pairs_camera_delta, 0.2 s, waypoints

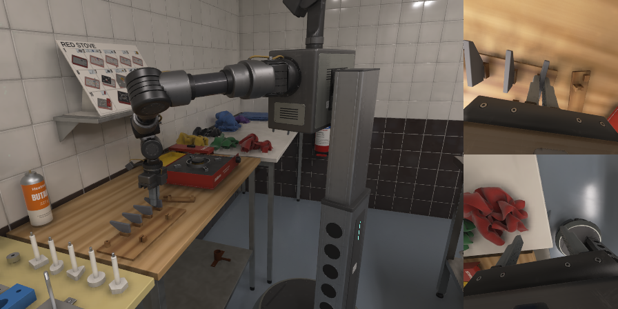R 285 -135 1685, -6 90 44, 93 20 -29, 76. L -280 171 1063, -3 95 32, 35 -29 89, 7. Camera 513, -2 -95 -30

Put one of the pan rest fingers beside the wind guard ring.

R: position x=+0 y=+0 z=+0 rotation rx=-0.4 ry=+0.2 rz=-0.1 | L: position x=+9 y=-35 z=+10 rotation rx=+0.2 ry=-0.2 rz=+0.3 grip=-7
